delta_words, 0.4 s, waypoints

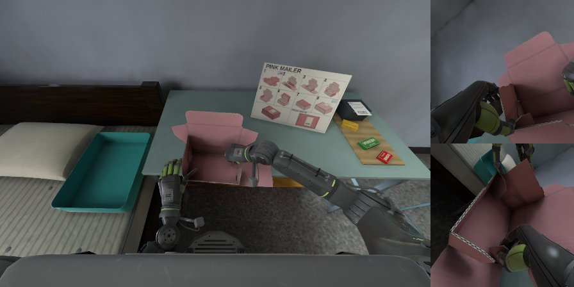R 88 610 369, 12 93 35, -96 2 29, 0, tips 17 45 121, 20 57 125, 5 56 124, -13 52 121, -28 55 109. L -131 550 282, 11 50 86, 21 83 -51, 59, tips 22 -17 124, 21 -94 125, 4 -89 125, -13 -89 121, -28 -92 108. Base. Head 0 53. Camera 1433, 0 79 61, 100 0 0

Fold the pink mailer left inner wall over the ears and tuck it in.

R right 2 down 4 tipnear 1t500527485i499473486m500496499r500499500l500500500 L down 11 away 1 tipnear 1 open 18t493512501i500506501m500502500r500500500l500500500 B500500500
